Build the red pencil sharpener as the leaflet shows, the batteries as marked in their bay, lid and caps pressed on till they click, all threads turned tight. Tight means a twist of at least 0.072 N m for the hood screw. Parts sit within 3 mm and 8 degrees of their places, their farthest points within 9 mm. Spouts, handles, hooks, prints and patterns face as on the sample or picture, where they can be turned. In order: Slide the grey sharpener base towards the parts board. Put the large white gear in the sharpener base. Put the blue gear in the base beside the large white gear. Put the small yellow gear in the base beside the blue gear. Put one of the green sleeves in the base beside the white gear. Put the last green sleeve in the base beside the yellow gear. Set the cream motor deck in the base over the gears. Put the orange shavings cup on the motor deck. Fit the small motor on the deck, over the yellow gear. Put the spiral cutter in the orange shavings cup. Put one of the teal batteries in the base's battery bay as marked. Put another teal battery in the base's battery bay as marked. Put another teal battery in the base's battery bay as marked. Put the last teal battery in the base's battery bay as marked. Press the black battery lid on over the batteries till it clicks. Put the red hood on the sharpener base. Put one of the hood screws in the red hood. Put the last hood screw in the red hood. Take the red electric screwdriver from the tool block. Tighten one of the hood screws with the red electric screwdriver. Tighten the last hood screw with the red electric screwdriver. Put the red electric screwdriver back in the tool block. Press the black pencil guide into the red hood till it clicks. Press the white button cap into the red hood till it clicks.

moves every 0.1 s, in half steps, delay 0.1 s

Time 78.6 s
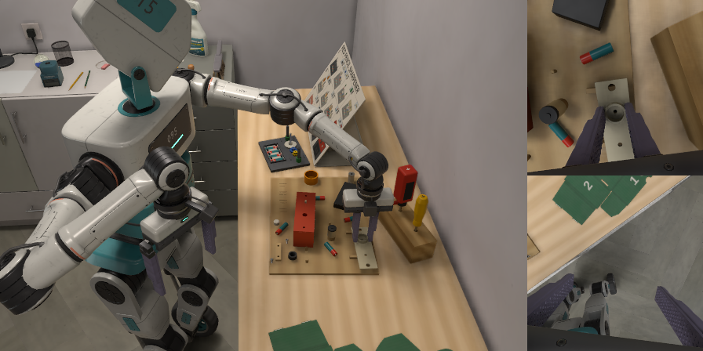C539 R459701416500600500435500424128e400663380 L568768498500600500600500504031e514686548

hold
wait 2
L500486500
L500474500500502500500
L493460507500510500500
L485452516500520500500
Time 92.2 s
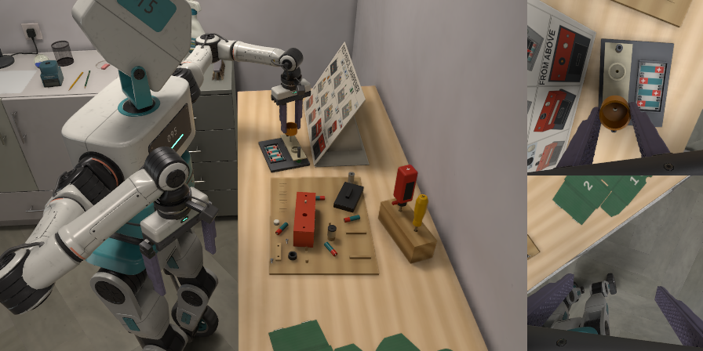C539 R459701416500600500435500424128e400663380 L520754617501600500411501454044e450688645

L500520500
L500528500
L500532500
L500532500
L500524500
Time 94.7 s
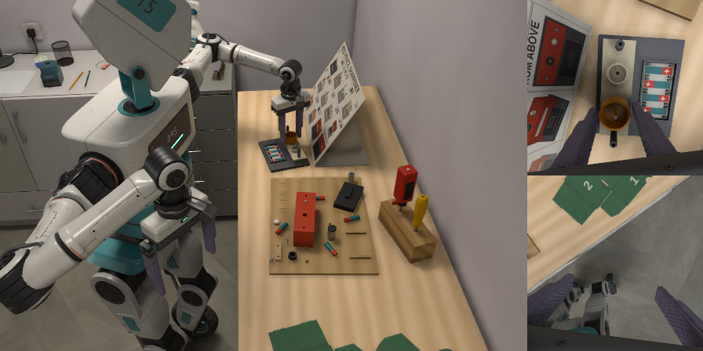C539 R459701416500600500435500424128e400663380 L520762617501600500411501454053e451687645

L504460483500504500500
L509452465500506500489
L516458436500510500500
L520470412499514502500
L522482402501516503500
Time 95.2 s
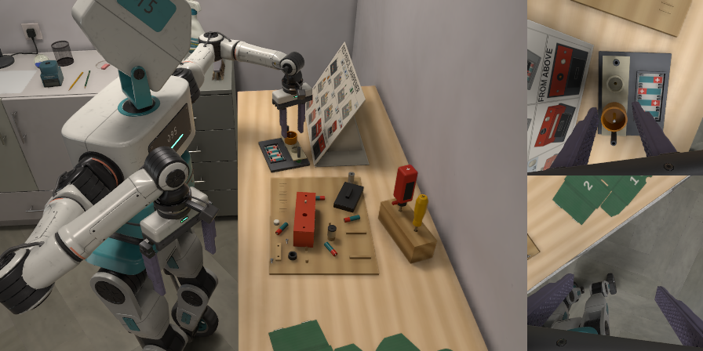C539 R459701416500600500435500424128e400663380 L522753609501600500409501458053e455686645

L524488398500516500500
L522492397498518499500
L522494397498520499500
L524496398498520499500e581472450
L523500400500518500500e580470445
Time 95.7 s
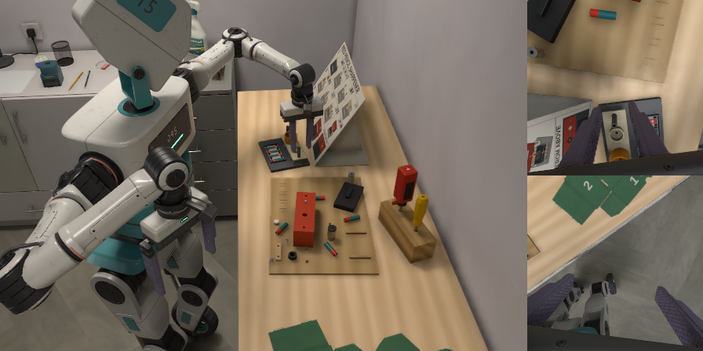C539 R459701416500600500435500424128e400663380 L529749579500600500403500476042e482677634

L523500400498518499500e573470440
L521500399497520501500e570478434
L526500399498520499500
L524502398498520499500
L524504398500520500500
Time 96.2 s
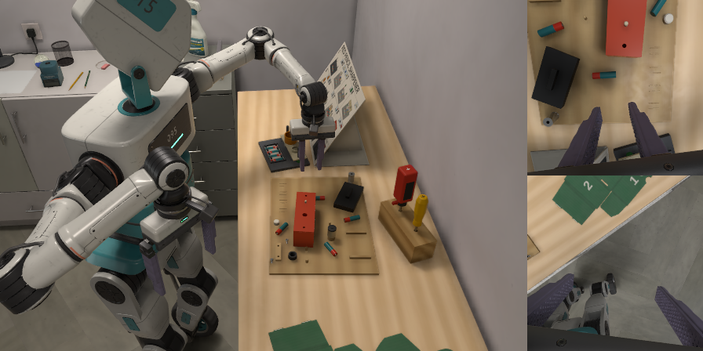C539 R459701416500600500435500424128e400663380 L535749551500600500400500493042e501672614

L524504398500520500500
L521504399498518499500
L523504400498518499500e536498413
L523506400498518499500e531498406
L523506400498516499500e525500404
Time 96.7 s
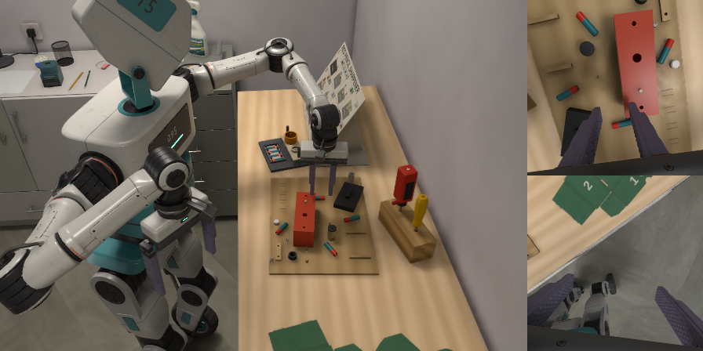C539 R459701416500600500435500424128e400663380 L541751524500600501401500512042e513671589

L521504411498514499500
L517504423498512499500
L512504446
L509502465499504497500
hold
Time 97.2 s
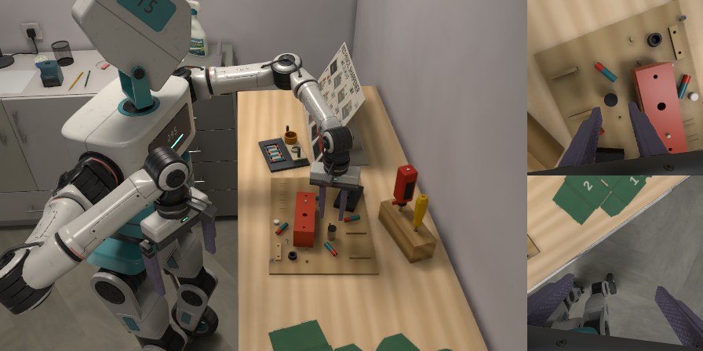C539 R459701416500600500435500424128e400663380 L546752503500600500402500521042e516673570

L502500497
hold
L500500500
L500502500
L501508503
L501518503
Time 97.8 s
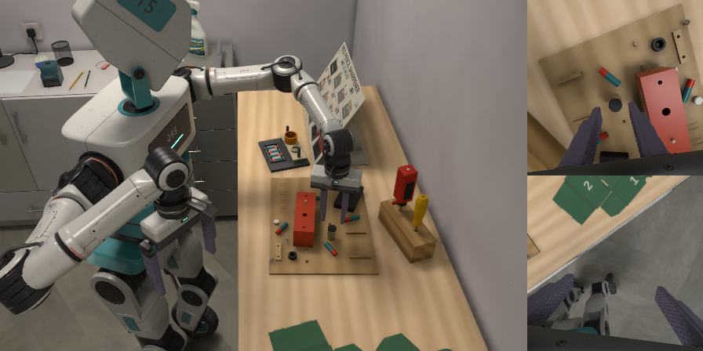C539 R459701416500600500435500424128e400663380 L546752502501600500403501522042e516673570

L501530503
L502536501
L502538501
L500536500
L500528500
